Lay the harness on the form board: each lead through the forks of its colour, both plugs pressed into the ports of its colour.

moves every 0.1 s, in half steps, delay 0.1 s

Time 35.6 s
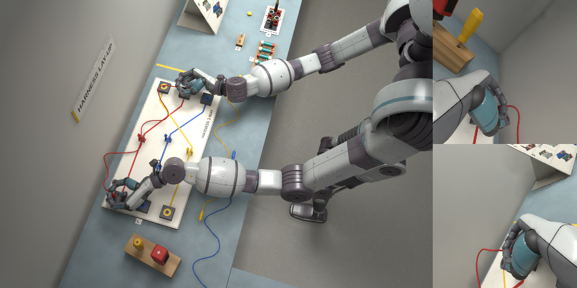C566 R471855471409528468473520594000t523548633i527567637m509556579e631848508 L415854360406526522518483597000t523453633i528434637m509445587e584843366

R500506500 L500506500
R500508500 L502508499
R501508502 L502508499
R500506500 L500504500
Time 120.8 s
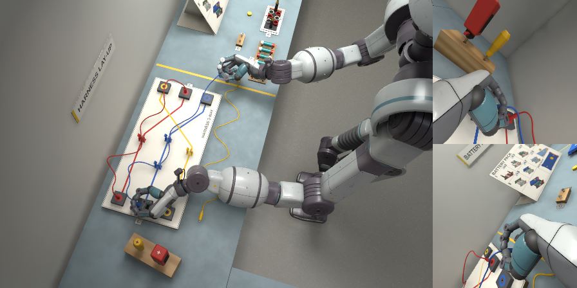C566 R515850485412526460465520591000t523548634i534561635m509556579e677851521 L437858353406526522518481597000t522452633i528435637m509444578e605852356

hold
hold
hold
hold
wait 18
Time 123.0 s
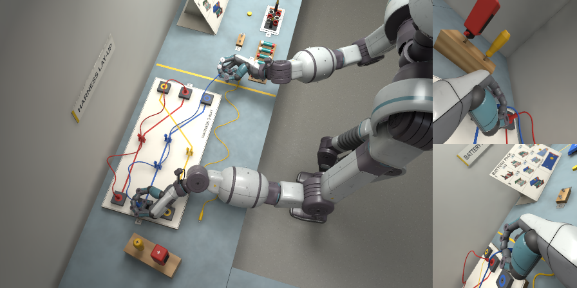C566 R515850485412526460465520591000t523548634i534561635m509556579e677851521 L437858353406526522518481597000t522452633i528435637m509444578e605852356

hold
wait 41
L500498500
L501494502
L499494507
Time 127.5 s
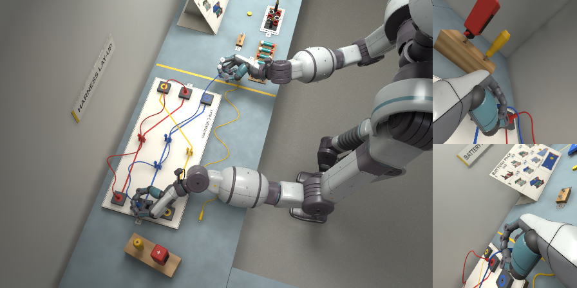C566 R515850485412526460465520591000t523548634i534561635m509556579e677851521 L437858353406526522518481597000t522452633i528435637m509444578e605852356

L498498517
L496502522
L497502520
L499502512
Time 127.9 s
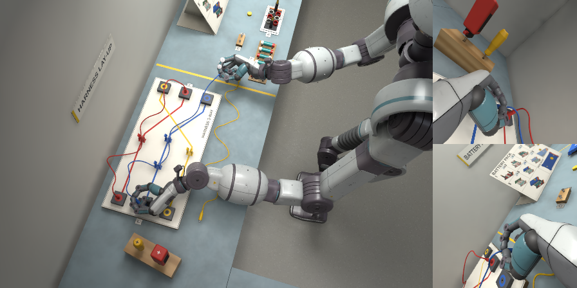C566 R515850485412526460465520591000t523548634i534561635m509556579e677851521 L436857357406526522518481597000t522452633i528435637m509444578e604852359

hold
L500500500
hold
hold
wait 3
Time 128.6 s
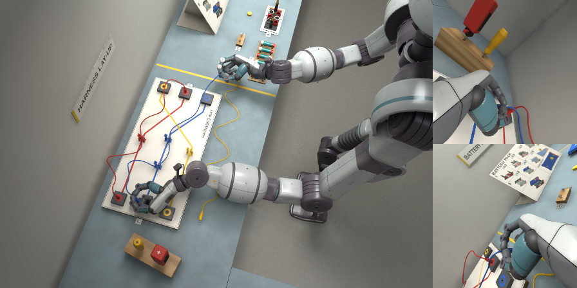C566 R515850485412526460465520591000t523548634i534561635m509556579e677851521 L436857357406526522518481597000t522452633i528435637m509444578e604852359

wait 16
L503502496
L504504495
L507504496e508500494
L509502500e508502494
L510502497e510502493
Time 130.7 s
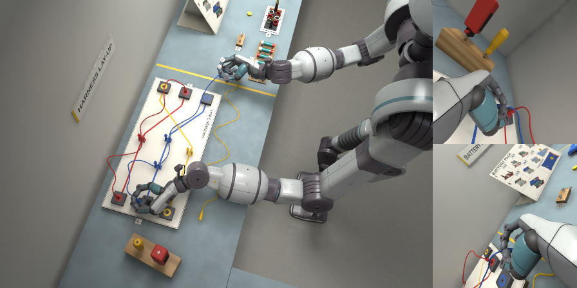C566 R515850485412526460465520591000t523548634i534561635m509556579e677851521 L437858357406526522518481597000t522452633i528435637m509444578e605852359

L511504494e511504494
L508500494e509502495
L510500497e510502497
L512496494e511502494
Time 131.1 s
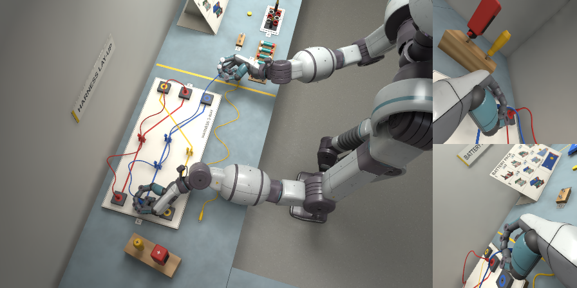C566 R515850485412526460465520591000t523548634i534561635m509556579e677851521 L439858356406526522518481597000t522452633i528435637m509444578e606853357

L515496490e512502489
L515496485e513502486
L511494486e511502487
L510494488e509502491
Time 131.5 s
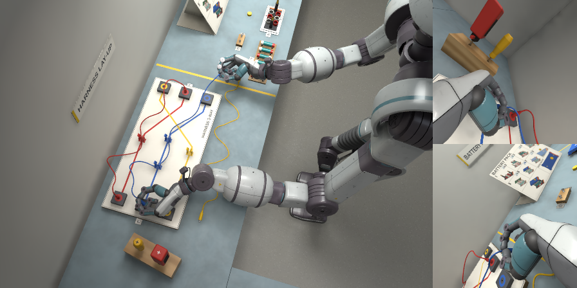C566 R515850485412526460465520591000t523548634i534561635m509556579e677851521 L442857354406526522517481597000t522452633i528435637m509444578e609853356

L509498491e507502492
Le504500495
hold
hold
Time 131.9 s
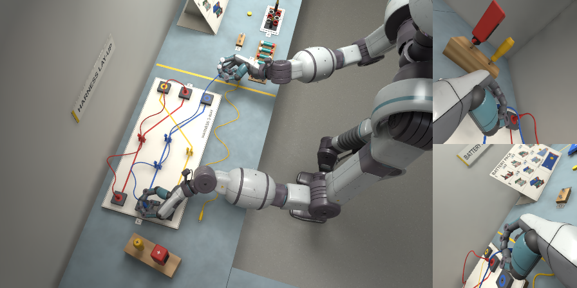C566 R515850485412526460465520591000t523548634i534561635m509556579e677851521 L443857352406526522518481597000t522452633i528435636m509444578e611853354

hold
hold
hold
R498496501504498498500 L500498500
R497494504508494494500 L500496500
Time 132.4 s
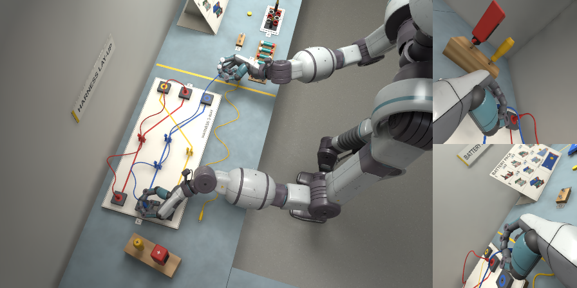C566 R515850485412527460464519591000t523548634i534561635m509556579e677851522 L443857352406526522518481597000t522452633i528435636m509444578e611853354

R493490508517488489500 L500492500
R493486513521484485500e464462579 L500490500
R490484516527482482500t502510495i496492494e456452590 L497490504
R492484515528480481500t502512494i496490493 L494492505
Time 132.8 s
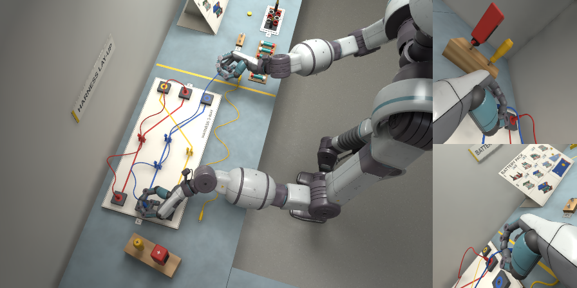C566 R514848486418538457458512590000t523548634i534561635m509556579e673847530 L443855352406526522517481597000t522452633i528435636m509444578e610853354

R489486514530478480500t503514493i498488491 L488496508
R489490514529478478500t506516491i502484488 L486500512
R488492515529478478500t507517490i503483487 L483500515
R489494517528478481500t507519489i504481486 L481498516
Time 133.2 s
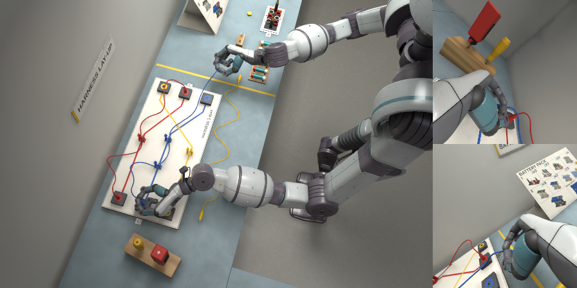C566 R513847489431558456447500585000t520548633i528563636m509556579e664837546 L441854354406526522518481597000t522452633i528435636m509444578e608853355

R487494518528478481500e453444558 L481500515e480496508
R488496515528478481500t507518490i504482487e451446553 L482500514e481496507
R488494515530480480500t507518489i504482486e449448545 L487500509e486496507
R489496514529480478500t507519489i504481485 L490500507e490498507
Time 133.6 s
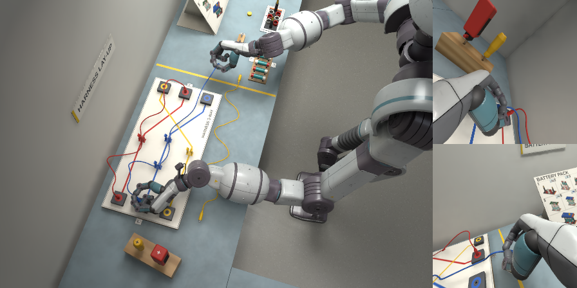C566 R511847493446574461434492575000t520548633i528563636m509556579e654826557 L437854357406526522518481597000t522452633i528435636m509444578e605852357

R488494515527480479500 Le496498502
R488496515527478479500i504481485
R488498515528478481500
R487502514528478481500
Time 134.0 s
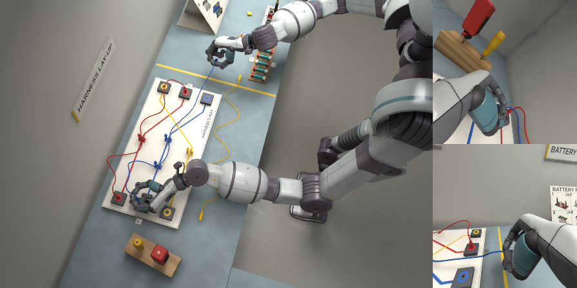C566 R509846496462588471423488562000t520548633i528563636m509556579e645817563 L436854358406526522517481597000t522452633i528435636m509444578e603852358

R487516514530480480500t507518490i504482487
R487526514530480480500t507518489i504482486
R487538514528480481500t507518490
R486542516528480481500t506515492i503485489m500500499
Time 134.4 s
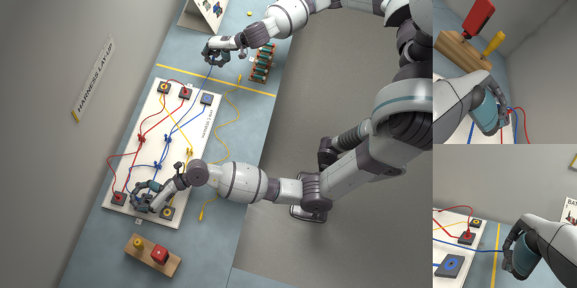C566 R507851500478597486413487548000t520548633i528563636m509556579e636811565 L436854358406526522517481597000t522452633i528435636m509444578e603852358

R486546516528480481500t506514492i503486489e460482496
R487546514528480481500t506515492i503485489e459482494
R489546513525482483500t507517490i504483487
R491544509519486485500t507518489i504482486
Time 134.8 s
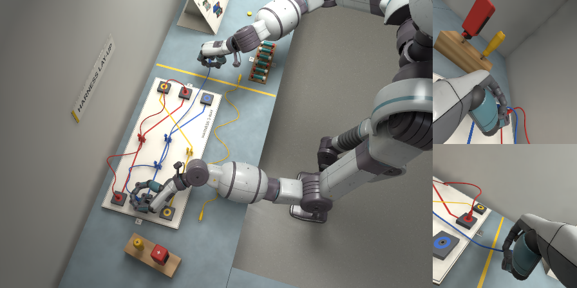C566 R505860504492600504406491533000t520548633i528563636m509556578e628808564 L436854358406526522517481597000t522452633i528435636m509444578e603852358

R495540507513492491500t507519489i504481485m500500501
R497536504507496496500t507516491i504484488m500501500
R501532502t506512494i503488491m500501499
R502532499t506509496i502490493m500500499
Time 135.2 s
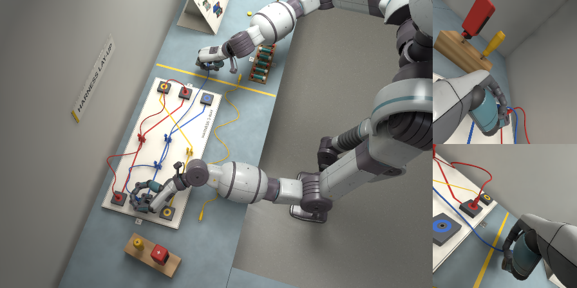C566 R504868505497599512404494527000t520548633i528563636m509556578e624808561 L436854358406526522518481597000t522452633i528435636m509444578e603852358

R500530500
R500528500m500499501
R500520500
R500514500t505509495e497500499
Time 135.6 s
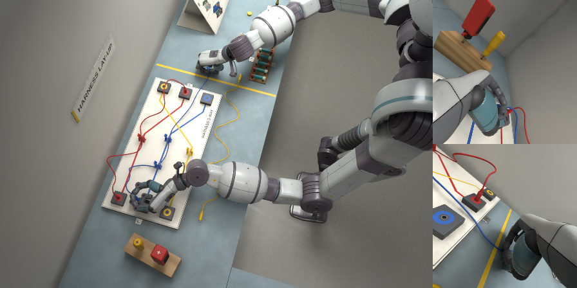C566 R504874505497599512404494527000t520548633i529563636m509556578e625811560 L436854358406526522518481597000t522452633i528435636m509444578e603852358

R500508500
Rt506511495i502489492
R500508500t506513494i502487491 L498500501
Rt506515492i503485489
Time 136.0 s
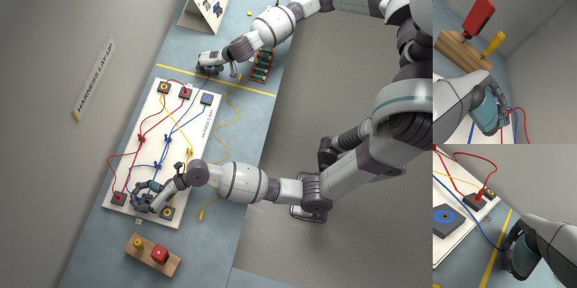C566 R504874505497599512404494527000t520547633i528563636m509556578e625811560 L436854358406526522518481597000t522452633i528435636m509444578e604852358

Rt507517491i504484488
Rt507519490i504482487
Rt507520489i504481486
hold
hold
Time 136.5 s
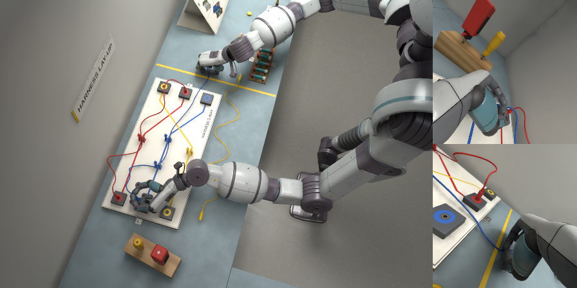C566 R504874505497599512404494527000t520548633i528563636m509556578e625811560 L436854358406526522518481597000t522452633i528435636m509444578e603852358

R501504502t507516492i503485489m500500501
R501500502t505500501i500503498m500499506
Rt503482504i497522502m500500507 L498498501
Rt502475504i495528503m500498510 L498498501
Rt501476503i496527503m499499509
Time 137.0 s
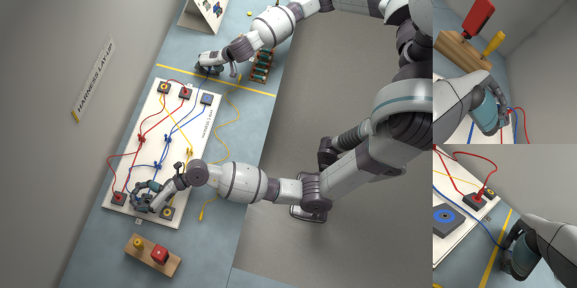C566 R504874505497599512404494527005t523540635i527575637m509555585e625811560 L436854358406526522518481597000t522452633i528435636m509444578e603852358

Rt502481502i498516501
Rt502486501i499505500m500501503
Rt502489501
Rt501492501
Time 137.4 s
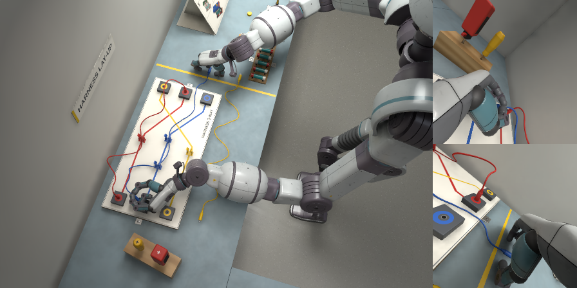C566 R504874506497599512404494527034t524520636i524596638m508554592e625810560 L436854358406526522518481597000t522452633i528435636m509444578e603852358

Rt500495500i500499500
hold
Rt500498501
Rt500499501
hold
Rt500500502
Rt500500502
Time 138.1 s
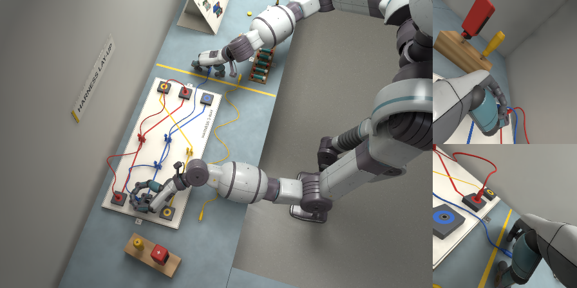C566 R504874505497599512404494527036t524518635i524595638m509554593e625810560 L436854358406526522518481597000t522452633i528435636m509444578e603852358

Rt500500502
Rt500500502
Rt500501502
hold
R498500501t500501501
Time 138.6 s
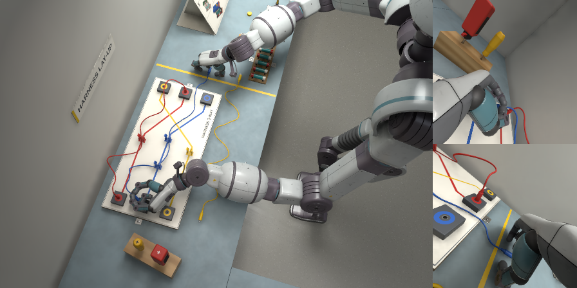C566 R504873505497599512404494527034t524520637i524595638m509554593e625810560 L436854358406526522518481597000t522452633i528435636m509444578e603852358

R499492503
R499472503t500501500
R500450504
R502434508
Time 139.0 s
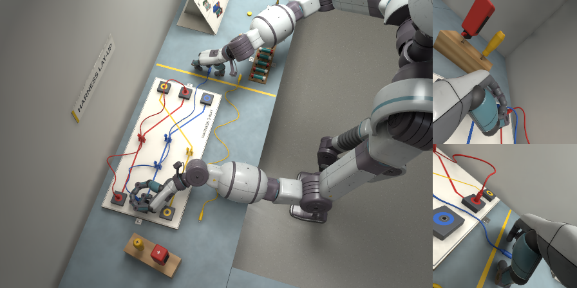C566 R504871505497599512404494527033t524521638i524594638m509554593e625810561 L436854358406526522518481597000t522452633i528435636m509444578e603852358

R505432509e495468521
R503442510t500500499
R500456509
R503482505
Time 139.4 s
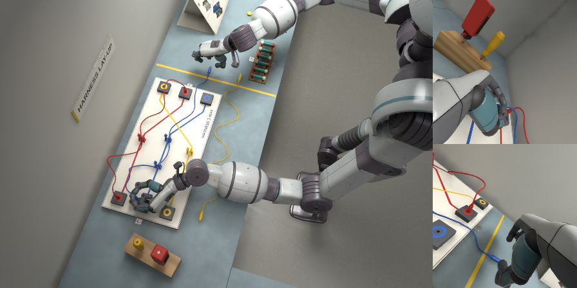C566 R505858507496599512404493527032t524522637i524594638m509554593e624804565 L436854358406526522518481597000t522452633i528435636m509444578e603852358

hold
hold
hold
hold
R498514496500498500500t500504497i501497497
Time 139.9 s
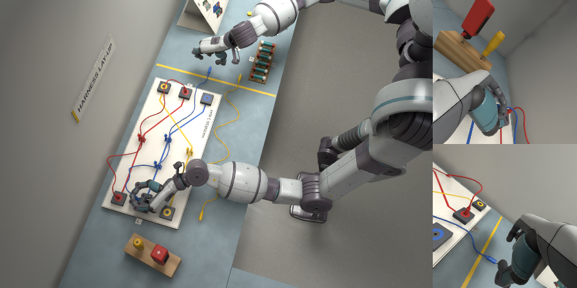C566 R505855508497599512404494527033t524521636i524594638m509554593e624803565 L436854358406526522518481597000t522452633i528435636m509444578e603852358

R496530493500496500500t500507497i501493497
R494554488500496500500t500510498i501491498
R491568487500494500500t500509499i501491499
R494570488
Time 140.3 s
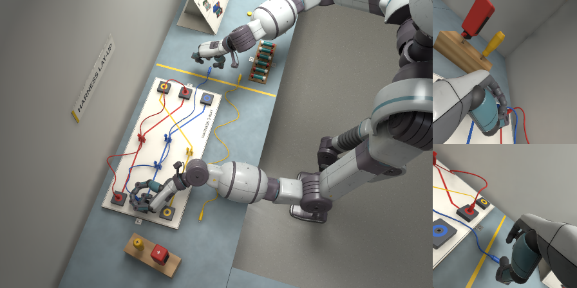C566 R504863506497599512403494525020t524530634i525586636m509554593e624805564 L436854358406526522518481597000t522452633i528435636m509444578e603852358

R495556491500496500500t501498500i501496499e500514487
R499540494t501501498i501492497m500500498e500508491
R500530500t500498500i500499500m499500500e502506495
R502524499t500502500i500502501m500500501
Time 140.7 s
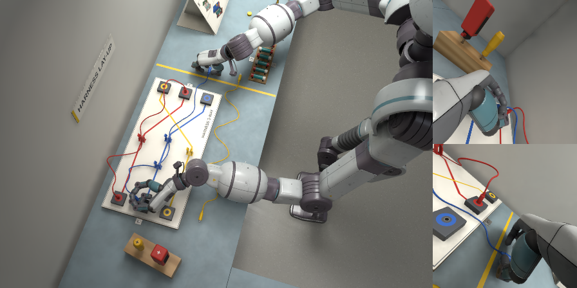C566 R503873504497599512403494522013t524533632i526578634m509554592e624809561 L436854358406526522518481597000t522452633i528435636m509444578e603851358

R500516500t500504500i500499500m500499500
Rt500503501i500502501m500500501
hold
R499508503i499503501
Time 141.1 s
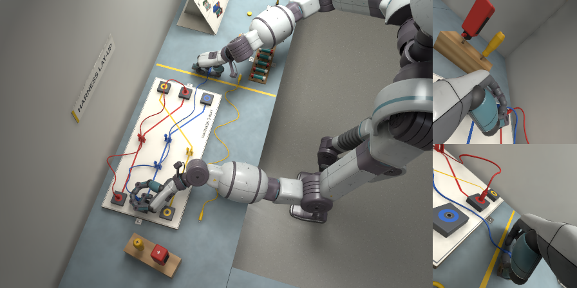C566 R503875504497599511403494522011t524535632i526580634m508554593e624810560 L436854358406526522518481597000t522452633i528435636m509444578e603851358

hold
Rt501500502i499503501
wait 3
R499508503t500503501i500497501
R499506503t500504501i500496501
Ri500495500
Ri501495500
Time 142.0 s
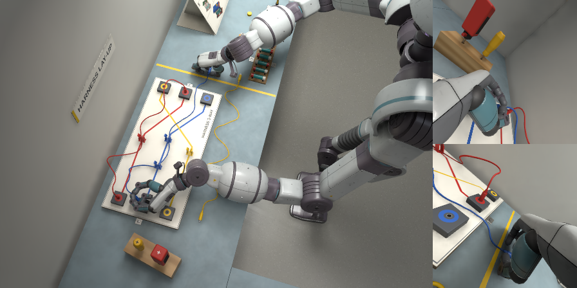C566 R503875504497599511403494522010t524537633i526581635m508554593e624810560 L436854358406526522518481597000t522452633i528435636m509444578e603852358

Ri501495500
Ri501495500
Rt500502500i500495500
Rt500503500i500495500
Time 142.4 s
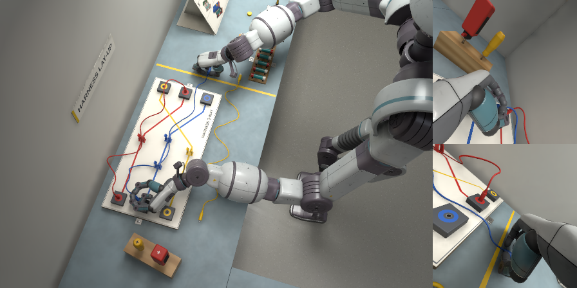C566 R503875504497599511403494522005t524539633i527575635m508554593e625810560 L436854358406526522518481597000t522452633i528435636m509444578e603852358

Rt500504500i500496500
Ri500496500
Rt500504500i500496501
Ri500496501
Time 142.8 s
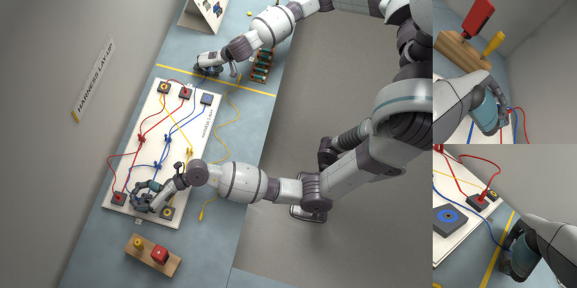C566 R503875504497599511403494522000t524543633i527570635m508554593e625810560 L436854358406526522518481597000t522452633i528435636m509444578e603852358

Rt501500500i500501500m500500499
Rt501501499i500499499m500500498
Rt501503498i501497498m500499496
Rm500499496
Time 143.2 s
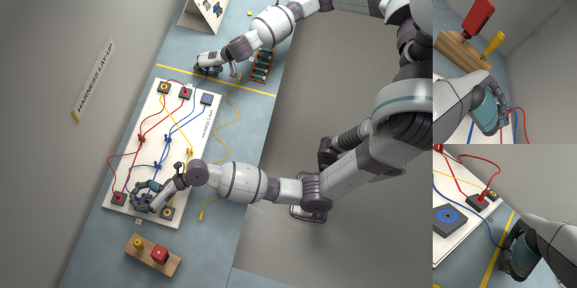C566 R503875504496599511403494522000t524544633i527569634m508554592e625810560 L436854358406526522518481597000t522452633i528435636m509444578e603852358

Rt501504499i501496499m500500496
Rm500500496
R500502500t501508497i501492497m500500496
Rt502515493i502486493m500500496
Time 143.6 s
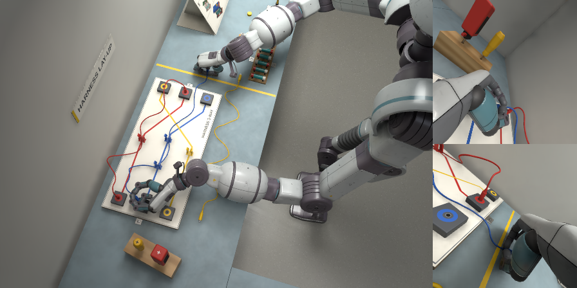C566 R503875505496599511403494522000t524546632i528568634m508554587e625810560 L436854358406526522518481597000t522452633i528435636m509444578e603852358

R500498500t503517491i503484491m500500496
R502496499t503517491i502484491m500500496
R502492499t503515492i502485491m500500497
R501488502t503512495i502489494m500501497
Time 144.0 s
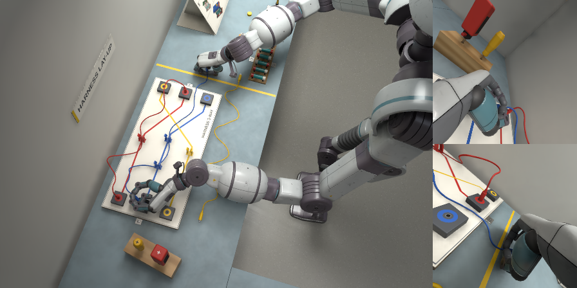C566 R503875504497599511403494522000t523547632i528566634m508554582e624810560 L436854358406526522518481597000t522452633i528435636m509444578e603852358

R499484503t502508497i501492496m500501497
R500480500t502506498i499494498m500501498
R500470500t501503499i496497499m500501501
R500456500t502503499m500500504
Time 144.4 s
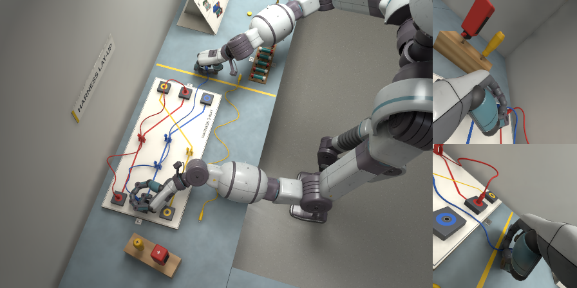C566 R503872505497599512403494523000t522547633i529566635m508555578e624809561 L436854358406526522518481597000t522452633i528435636m509444578e603852358

R500444500m500499505
R502440499m500499505e489474514
R502438499
R500438500
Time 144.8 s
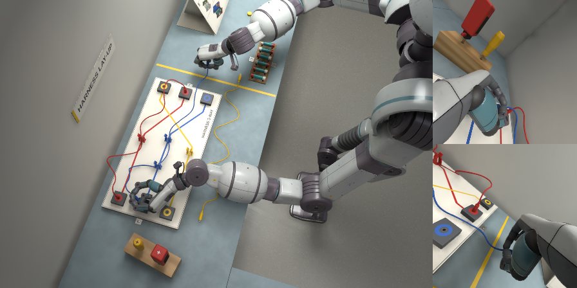C566 R503861505496599512403494522000t523547633i527567636m508554583e623806563 L436854358406526522518481597000t522452633i528435636m509444578e603852358

R501446497496504502500
R504458495489508506500
R509476491483512511500
R512490489478516514500
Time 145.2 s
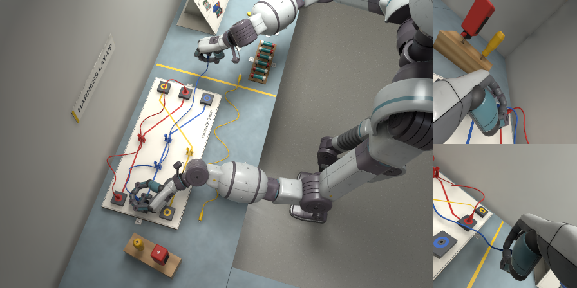C566 R503850504495600509403493525000t523547633i527567636m508554585e623803565 L436854358406526522518481597000t522452633i528435636m509444578e603852358

R513496486474518516500m500500502e539520505
R513500486472520516500e540522504
R512500485472520519500m500500501
R514504484472520519500
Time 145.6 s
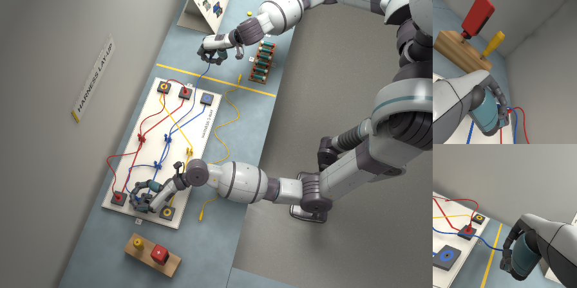C566 R505848501484599493408488538000t523547633i527567636m508554586e630806566 L436854358406526522518481597000t522452633i528435636m509444578e603852358

R515502485473520518500
R513500486472520516500
R513504486472520516500
R511506487473520518500
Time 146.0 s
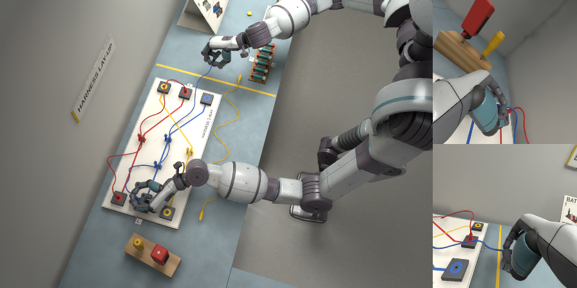C566 R508848497470593477417486553000t523547633i527567636m508554586e639813564 L436854358406526522518481597000t522452633i528435636m509444578e603852358

R511506487473520518500e545534483
R511504487472520519500e544534482
R511504487472520519500
R513508486473520518500
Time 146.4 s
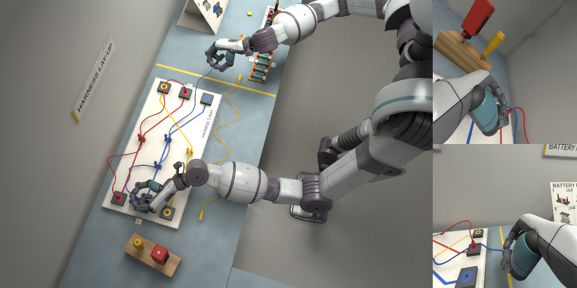C566 R509848494455582465427488567000t523547633i527567636m508554586e648820561 L436854358406526522518481597000t521452633i528436636m509444578e603851358

R513506486473520518500
R512504485473520518500m500500501
R511508486472520516500
R510506484473520518500e541548449
